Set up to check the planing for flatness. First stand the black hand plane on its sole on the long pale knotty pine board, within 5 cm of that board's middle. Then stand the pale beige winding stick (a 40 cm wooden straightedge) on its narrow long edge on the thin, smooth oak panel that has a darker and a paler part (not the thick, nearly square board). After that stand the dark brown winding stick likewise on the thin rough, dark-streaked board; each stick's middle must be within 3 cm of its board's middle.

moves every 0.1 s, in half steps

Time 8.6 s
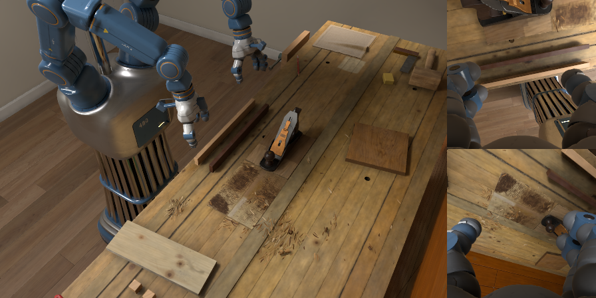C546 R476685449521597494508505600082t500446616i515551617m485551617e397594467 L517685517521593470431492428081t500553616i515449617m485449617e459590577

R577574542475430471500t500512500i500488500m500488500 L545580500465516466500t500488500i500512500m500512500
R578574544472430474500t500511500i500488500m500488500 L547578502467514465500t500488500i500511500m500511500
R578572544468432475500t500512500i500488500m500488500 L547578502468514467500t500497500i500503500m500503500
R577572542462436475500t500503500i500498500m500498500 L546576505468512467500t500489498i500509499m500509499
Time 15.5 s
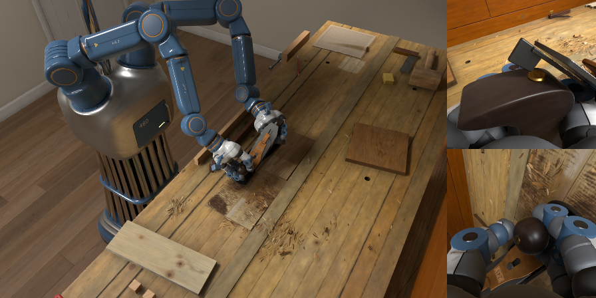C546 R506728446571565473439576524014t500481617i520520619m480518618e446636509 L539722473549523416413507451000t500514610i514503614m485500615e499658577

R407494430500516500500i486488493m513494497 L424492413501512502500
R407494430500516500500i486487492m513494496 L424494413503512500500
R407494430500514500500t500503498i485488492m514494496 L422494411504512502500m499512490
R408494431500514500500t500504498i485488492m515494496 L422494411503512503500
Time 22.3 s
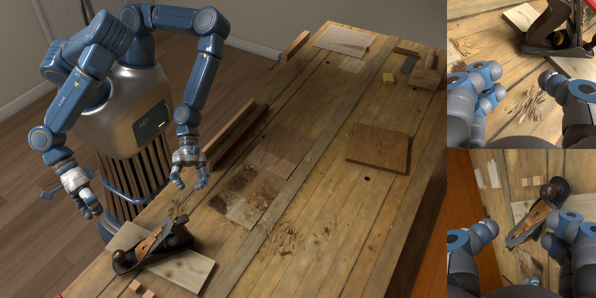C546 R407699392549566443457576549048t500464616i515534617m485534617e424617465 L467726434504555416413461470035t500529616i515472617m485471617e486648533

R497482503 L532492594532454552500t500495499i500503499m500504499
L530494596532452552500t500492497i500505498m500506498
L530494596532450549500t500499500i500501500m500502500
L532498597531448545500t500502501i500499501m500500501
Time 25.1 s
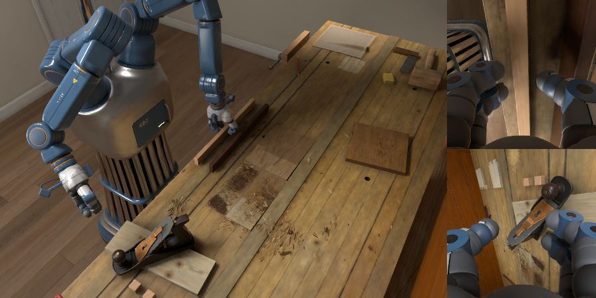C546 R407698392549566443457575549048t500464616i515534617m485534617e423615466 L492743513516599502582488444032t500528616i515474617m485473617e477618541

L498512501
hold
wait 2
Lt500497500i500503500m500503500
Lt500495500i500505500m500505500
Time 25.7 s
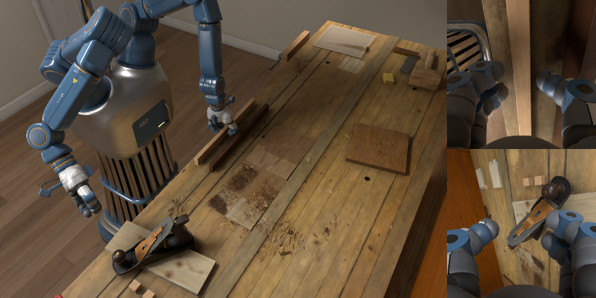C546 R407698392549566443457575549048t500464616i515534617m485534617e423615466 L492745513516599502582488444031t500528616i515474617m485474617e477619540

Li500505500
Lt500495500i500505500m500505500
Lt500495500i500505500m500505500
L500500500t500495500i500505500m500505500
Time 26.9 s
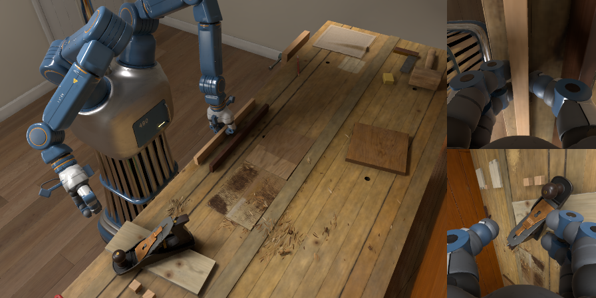C546 R407698392549566443457575549048t500464616i515534617m485534617e423615466 L492745513516599502582488444010t500516614i515484618m485483617e477619540

L500472500t500482487i500519487
L498452501t500482488
L498438501
L500444500
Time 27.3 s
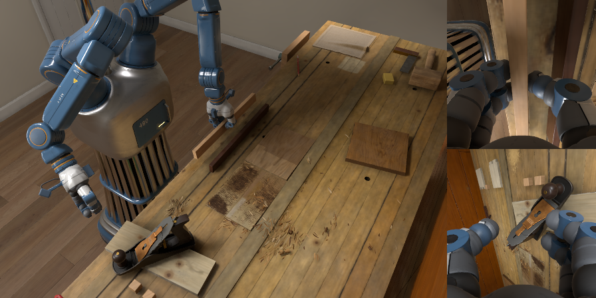C546 R407698392549566443457575549048t500464616i515534617m485534617e423615466 L492735513516599502582488444010t500516614i515484618m485483617e476613546

L500464500
L500482500
hold
hold
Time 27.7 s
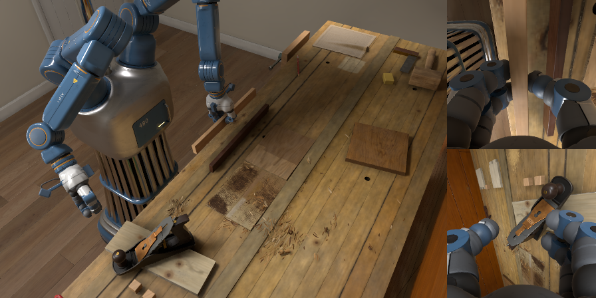C546 R407698392549566443457575549048t500464616i515534617m485534617e423615466 L492731513516599502582488444010t500515614i515484618m485483617e475610549

hold
L512498495500504500500
L526498488500510500500
L548498476500520500500
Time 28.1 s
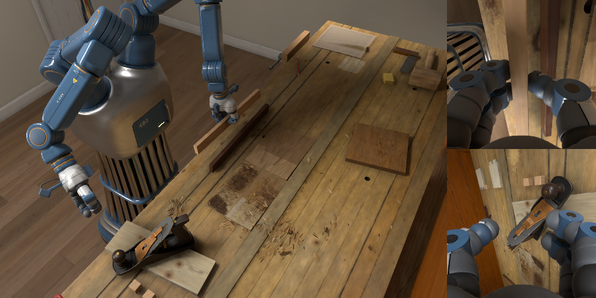C546 R407698392549566443457575549048t500464616i515534617m485534617e423615466 L496731511516599501579488439010t500515614i515484618m485483617e476611550

L572498467500528500500
L591498458500534500500
L602498453502538499500
L607498452502540499500
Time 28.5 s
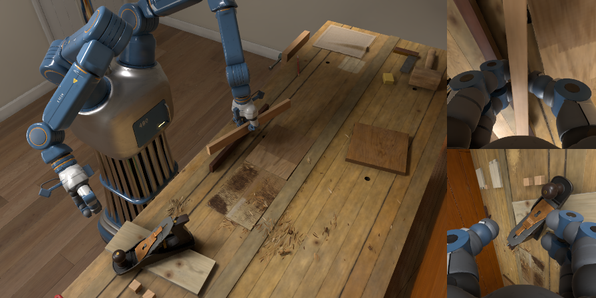C546 R407698392550566443457576549048t500464616i515534617m485534617e423615466 L517731501516599498560489421010t500515614i515484618m485483617e485622553

L604498452500540497500
L595498457500536497500
L585500460500532497500
L567508468499528496500
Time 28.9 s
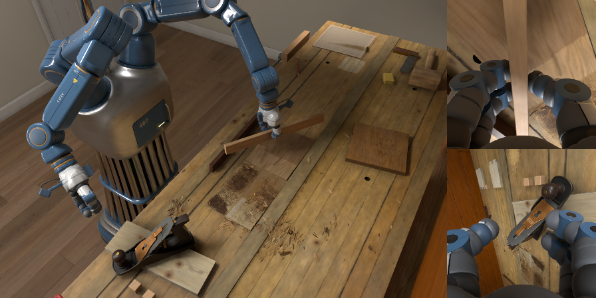C546 R407698392549566443457575549048t500464616i515534617m485534617e423615466 L537731492515599495538489408010t500515614i515484618m485483617e492638552

L550520478499520496500
L528532486500512497500
L510542494
L502536499t500483488i500520486m500519487
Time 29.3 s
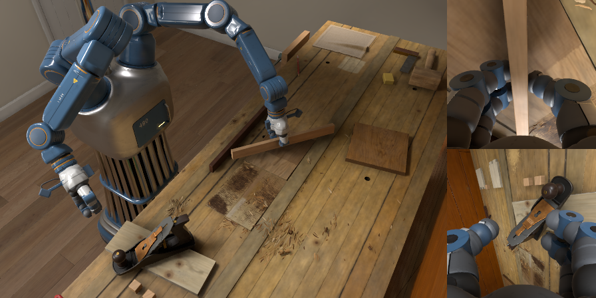C546 R407698392549566443457575549048t500464616i515534617m485534617e423615466 L543739490516599493530489405010t500515614i515484618m485483617e493649548

L500524500499500498500
L500516500
L498514501
hold
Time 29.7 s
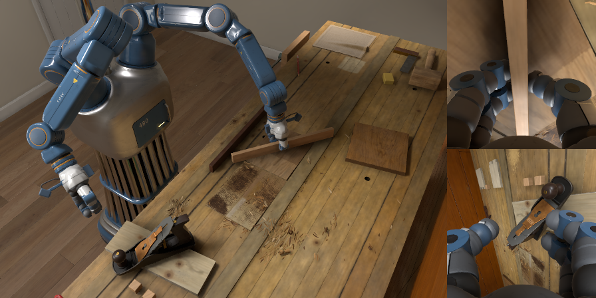C546 R407698392549566443457575549048t500464616i515534617m485534617e423615466 L543743490516598493530488405010t500515614i515484618m485484617e493652548

hold
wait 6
Lt500491495i500511493m500510494
Lt500499500i500501500m500501500
Lt500501500i500499500m500499500
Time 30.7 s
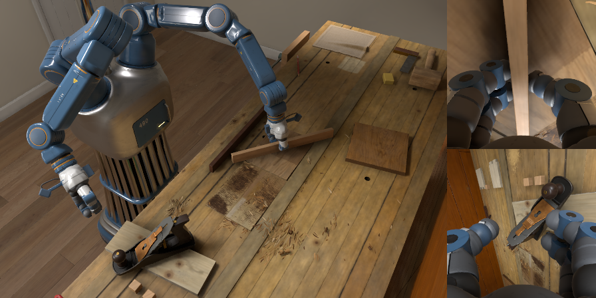C546 R407698392549566443457575549048t500464616i515534617m485534617e423615466 L543743489516598493530488405012t500517615i515483618m485482618e493652548

L498500501t500502500i500499500m500499500
Lt500502499i500498499m500498499
Lt500502499i500498499m500498499
Lt500509500i500491499m500491499
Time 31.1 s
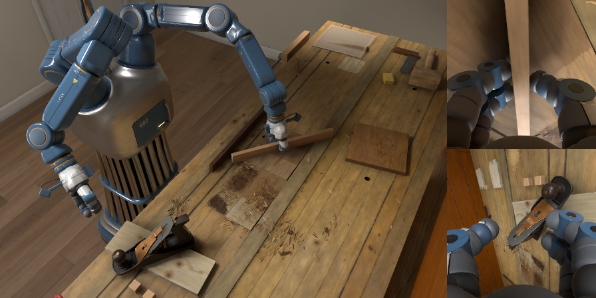C546 R407698392549566443457575549048t500464616i515534617m485534617e423615466 L543743490516598493530488405016t500519615i515481618m485481617e493652548

Lt500511500m500492500
Lt500510501i500493500
Lt500505500
Lt500501500
Lt500499500
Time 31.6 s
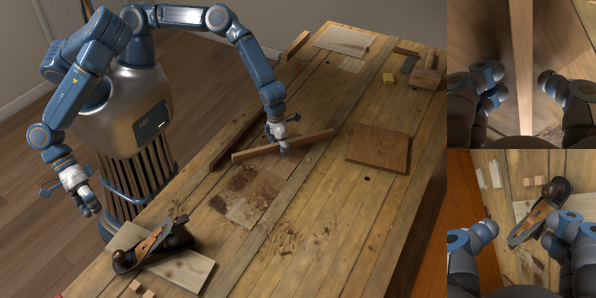C546 R407698392549566443457575549048t500464616i515534617m485534617e423615466 L543743490516598493530488405033t500529615i515473617m485473617e493652548

L500494500
L500484500t500499501
L497468500
L497450500
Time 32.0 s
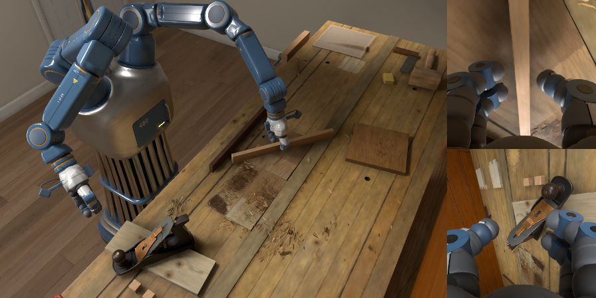C546 R407698392549566443457575549048t500464616i515534617m485534617e423615466 L543740490516598493530488405033t500528616i515473617m485473617e493650548

L488442505502494499500
L471448512504484499500e486436502
L445464519507470496500e476426494
L419484529511456491500
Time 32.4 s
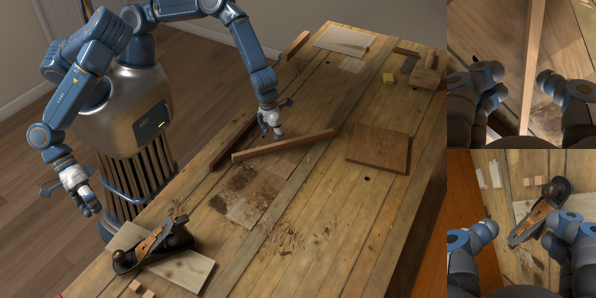C546 R407698392549566443457575549048t500464616i515534617m485534617e423615466 L534729493520598500546490412032t500528616i515473617m485473617e490636549

L401500536514450488500
L398502538512446487500
L407502536509450486500
L424502532508458488500
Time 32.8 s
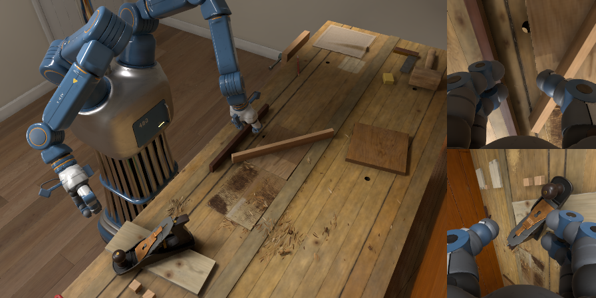C546 R407698392549566443457575549048t500464616i515534617m485534617e423615466 L513729501527595516574490434032t500528616i515473617m485473617e480622542

L443502523506468489500
L462502514505480493500
L480500507502490496500
hold
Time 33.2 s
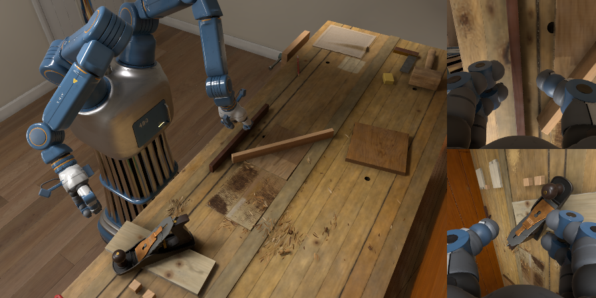C546 R407698392549566443457575549048t500464616i515534617m485534617e423615466 L506730503529593522582487444032t500528616i515473617m485473617e475619538

L498500501
hold
hold
L500510500
L498522501501498502500
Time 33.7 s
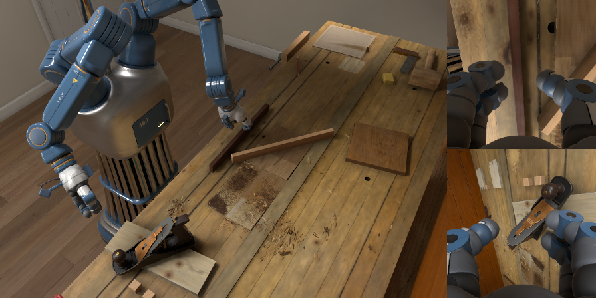C546 R407698392549566443457576549048t500464616i515534617m485534617e423615466 L506731503529593522582488444032t500528616i515473617m485473617e476619537

L498534501
L500542500
L500542500
L500536500
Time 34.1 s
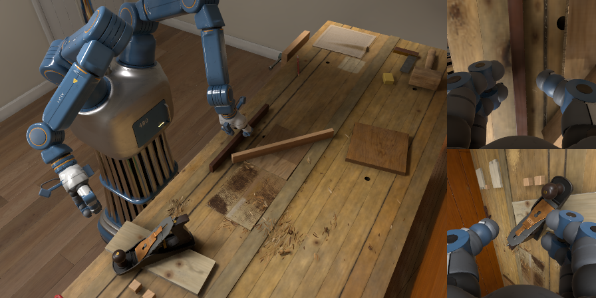C546 R407698392549566443457575549048t500464616i515534617m485534617e423615466 L506739503528593523582489444032t500528616i515473617m485473617e477625534

L498530501
L498524501
L500512500
hold
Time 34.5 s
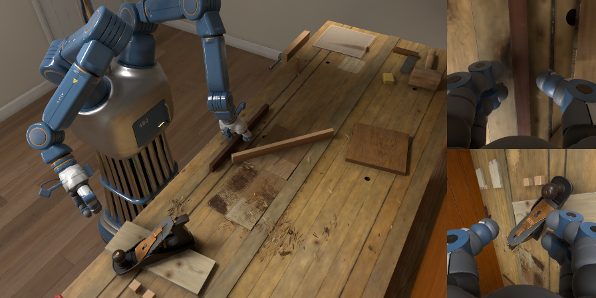C546 R407698392549566443457575549048t500464616i515534617m485534617e423615466 L506744503528593523582489444032t500528616i515473617m485473617e478629532

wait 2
Lt500494500i500505500m500505500
hold
Li500505500m500505500
Lt500494500i500506500m500505500
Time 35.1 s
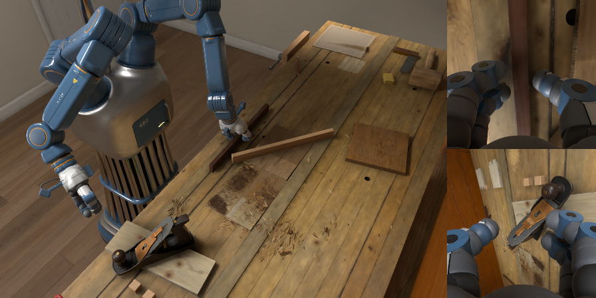C546 R407698392549566443457575549048t500464616i515534617m485534617e423615466 L506744503528593522582489444024t500523616i515477618m485477617e478629532

Lt500494500i500506500m500505500
Lt500494500i500506500m500505500
Lt500494500i500506500m500506500
Li500506500m500506500
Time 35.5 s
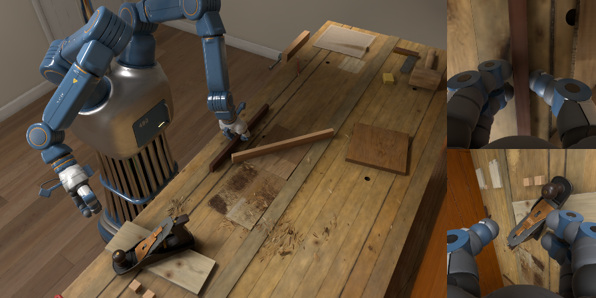C546 R407698392549566443457575549048t500464616i515534617m485534617e423615466 L506744503528593522582489444014t500518617i515482618m485481618e478629532

Lt500495497i500504498m500504498
Lt500487491i500510494m500510494
L498502501t500480484i500516489m500516489
Lt500479483i500518487m500517488
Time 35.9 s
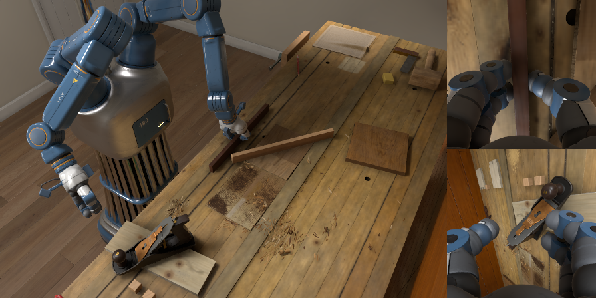C546 R407698392549566443457575549048t500464616i515534617m485534617e423615466 L506744503528593522582489444010t500516615i515483618m485483618e478629532

L500492500t500480485i500519488m500518489
L500478500t500481486
L500458500m500518489
L500436500
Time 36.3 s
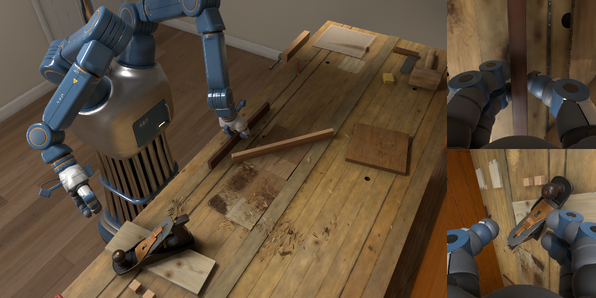C546 R407698392549566443457575549048t500464616i515534617m485534617e423615466 L506741504528593523582489444010t500515615i515483618m485482617e477626534

L499432498
L497450500
L498472501
L500488500
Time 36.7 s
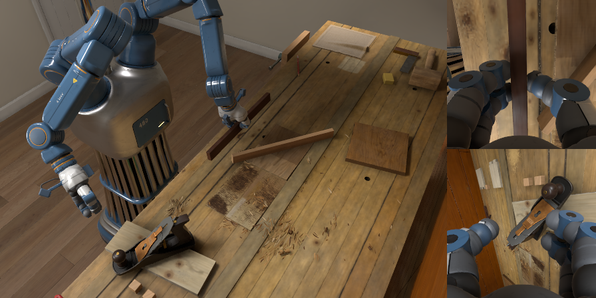C546 R407698392549566443457576549048t500464616i515534617m485534617e423615466 L506729503528593522582488444010t500515615i515483618m485482617e476619538

hold
Lt500482487i501520487
hold
L500498494500502500500
L498498483500508500500
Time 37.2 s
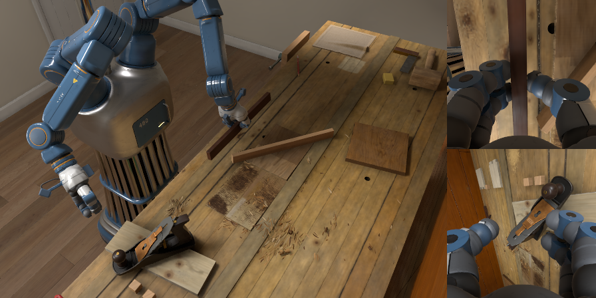C546 R407698392549566443457575549048t500464616i515534617m485534617e423615466 L506729503528593522582489444010t500515615i515483618m485482617e476619538

L500498463498518501500
L501498438498530504500
L503500415498540504500
L501500398498548504500
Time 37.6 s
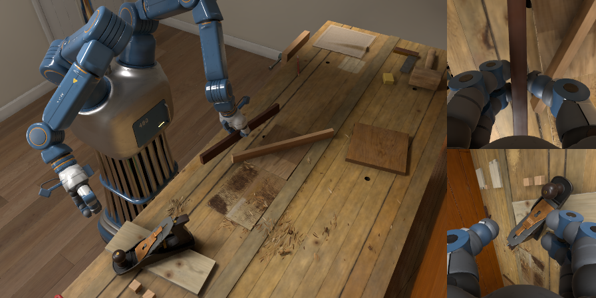C546 R407698392549566443457576549048t500464616i515534617m485534617e423615466 L506729490530594515569490428010t500515615i515483618m485482617e476623535

L502498390497554503500
L503498388497554500500
L503498388499554498500
L502500390497554497500
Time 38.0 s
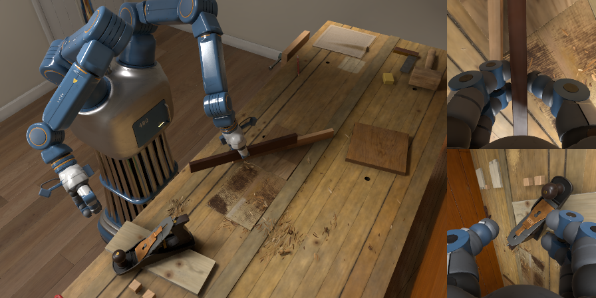C546 R407698392549566443457575549048t500464616i515534617m485534617e423615466 L507729465532595502534490407010t500515615i515483618m485482617e475633526

L501502401497548497500
L501504416499540496500t500482488i501520486m501519488
L501512438499532496500
L500526455499524496500
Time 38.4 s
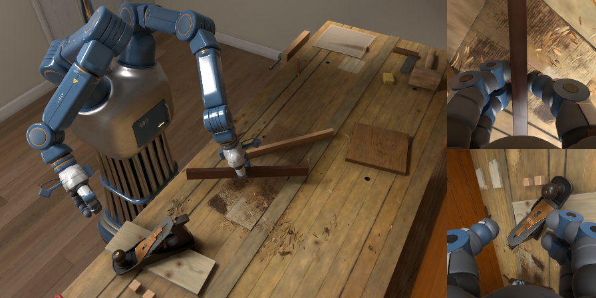C546 R407698392549566443457575549048t500464616i515534617m485534617e423615466 L507731447533594491504489401010t500515615i515483618m485482617e473645519

L501536470497514497500
L501542489
L500538500
R498498501 L498528501499500498500
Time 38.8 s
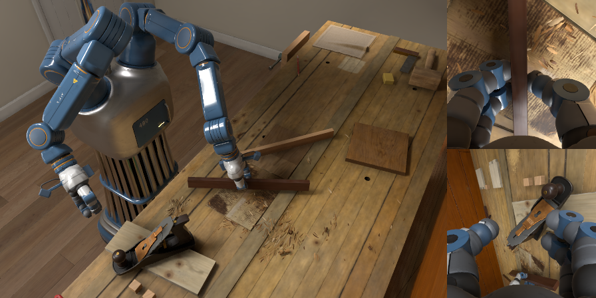C546 R407698392549566443457575549048t500464616i515534617m485534617e423615466 L508740443533594488497488401010t500515615i515483618m485482617e472653516

L500518500
L500514500
L498512501
hold
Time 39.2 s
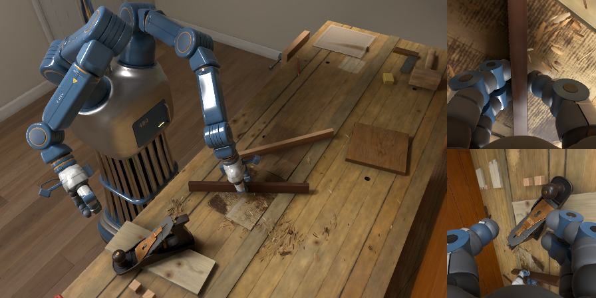C546 R406698392549566443457575549048t500464616i515534617m485534617e423615466 L508743443534593488497488401010t500515615i515483618m485482617e471655515

hold
hold
hold
hold
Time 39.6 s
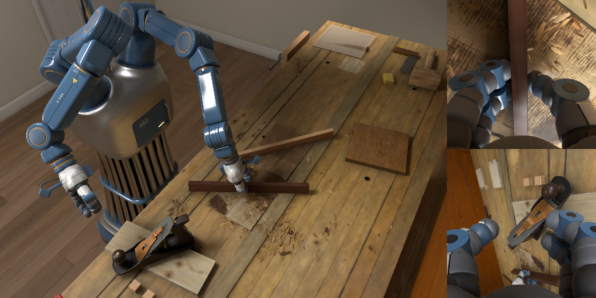C546 R406698392549566443457576549048t500464616i515534617m485534617e423615466 L508743443534593488497488401010t500515615i515483617m485482617e471655515

hold
hold
hold
hold
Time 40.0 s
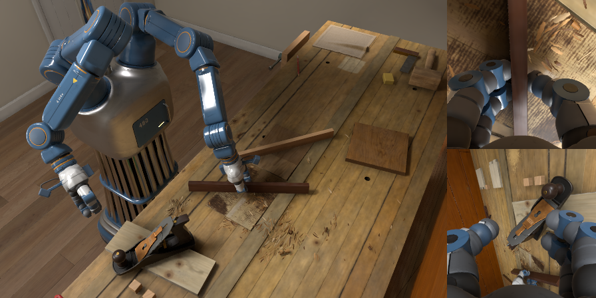C546 R406698392549566443457576549048t500464616i515534617m485534617e423615466 L508743443534593488497488401010t500515615i515483617m485482617e471655515

hold
hold
hold
hold
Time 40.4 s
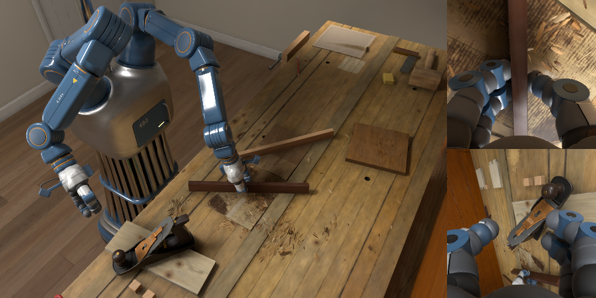C546 R406698392549566443457576549048t500464616i515534617m485534617e423615466 L508743443534593488497488401010t500515615i515483617m485482617e471655515

hold
Lt500483488i500520486m500519487
hold
hold
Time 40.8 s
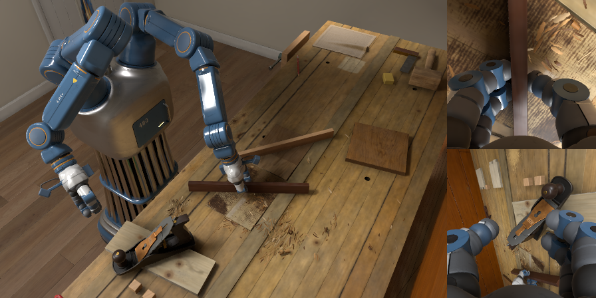C546 R406698392549566443457576549048t500464616i515534617m485534617e423615466 L508743443534593488497488401010t500515615i515483617m485482617e471655515

hold
hold
hold
hold
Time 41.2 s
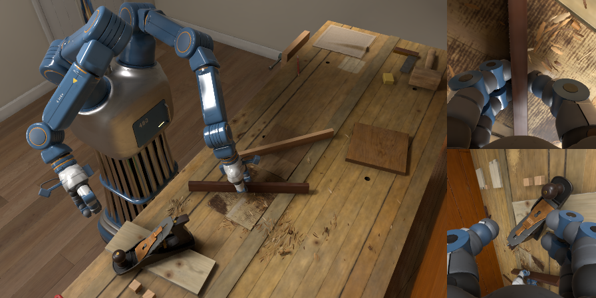C546 R406698392549566443457576549048t500464616i515534617m485534617e423615466 L508743443534593488497488401010t500515615i515483617m485482617e471655515

hold
hold
hold
hold
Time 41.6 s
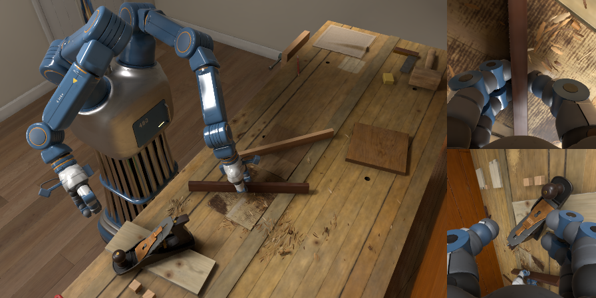C546 R406698392549566443457576549048t500464616i515534617m485534617e423615466 L508743443534593488497488401010t500515615i515483617m485482617e471655515

hold
hold
hold
hold
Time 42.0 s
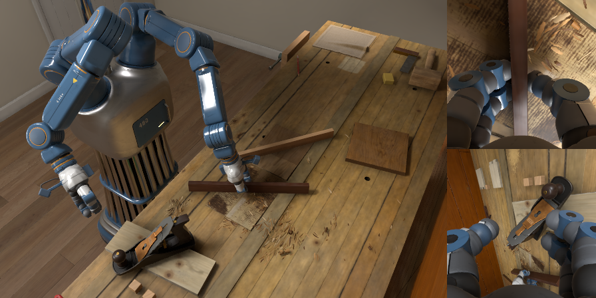C546 R406698392549566443457576549048t500464616i515534617m485534617e423615466 L508743443534593488497488401010t500515615i515483617m485482617e471655515

hold
hold
hold
hold
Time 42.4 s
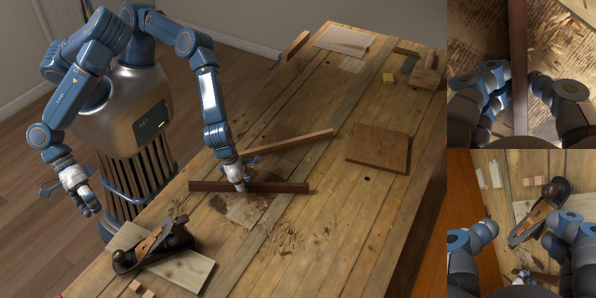C546 R406698392549566443457576549048t500464616i515534617m485534617e423615466 L508743443534593488497488401010t500515615i515483617m485482617e471655515

Lt500484489m500520487
hold
hold
hold
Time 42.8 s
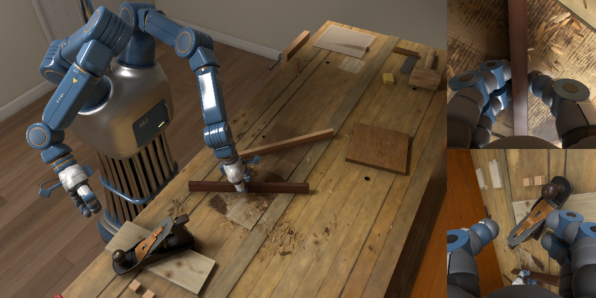C546 R406698392549566443457576549048t500464616i515534617m485534617e423615466 L508743443534593488497488401010t500515615i515483617m485482617e471655515

hold
hold
hold
hold
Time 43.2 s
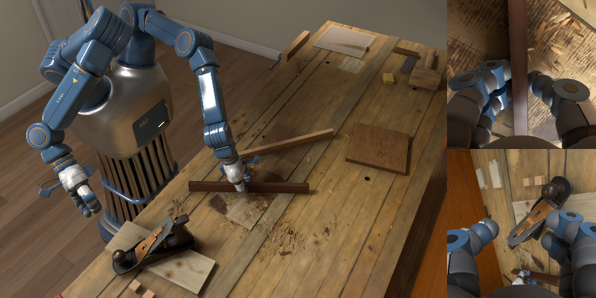C546 R406698392549566443457576549048t500464616i515534617m485534617e423615466 L508743443534593488497488401010t500515615i515483617m485482617e471655515

hold
hold
hold
hold
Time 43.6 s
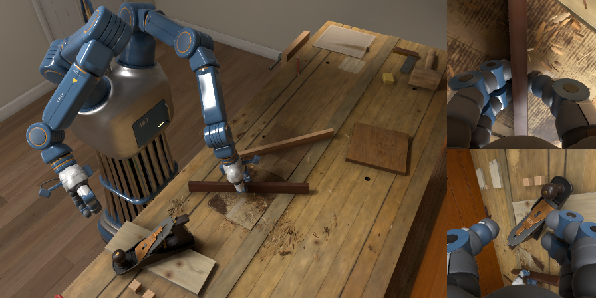C546 R406698392549566443457576549048t500464616i515534617m485534617e423615466 L508743443534593488497488401010t500515615i515483617m485483617e471655515

hold
hold
hold
hold
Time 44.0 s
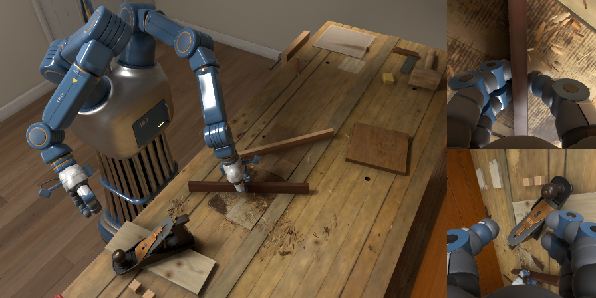C546 R406698392549566443457576549048t500464616i515534617m485534617e423615466 L508743443534593488497488401010t500515615i515483617m485483617e471655515

hold
hold
hold
hold
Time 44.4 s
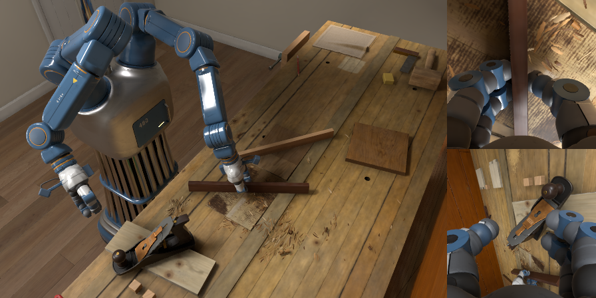C546 R406698392549566443457576549048t500464616i515534617m485534617e423615466 L508743443534593488497488401010t500515615i515483617m485483617e471655515

Lt500484490i500521485m500520486
hold
hold
hold
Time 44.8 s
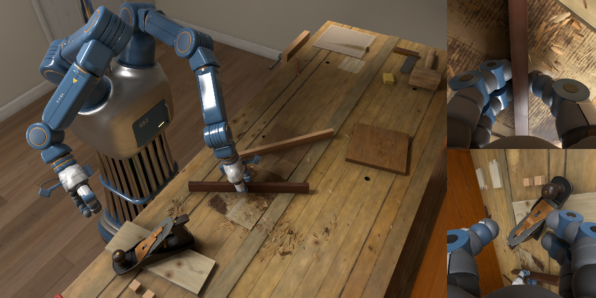C546 R406698392549566443457576549048t500464616i515534617m485534617e423615466 L508743443534593488497488401010t500515615i515484617m485483617e471655515

hold
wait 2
Lt500484490i500519487m499519488
Lt500492496i500510495m500510495
Lt500501500i500501500m500501500
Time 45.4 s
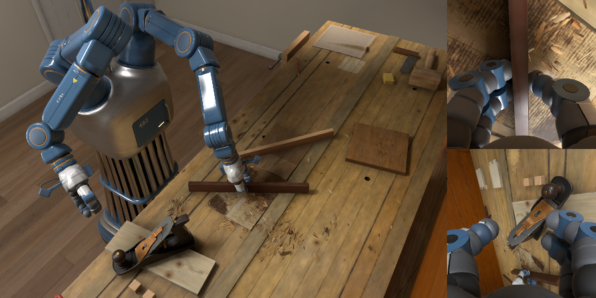C546 R406698392549566443457576549048t500464616i515534617m485534617e423615466 L508743443534593488497488401010t500516616i515484617m485483617e471655515

Li500499500m500499500
Lt500501500i500498500m500498500
Lt500501499i500498499m500498499
Lt500503499i500497499m500497499
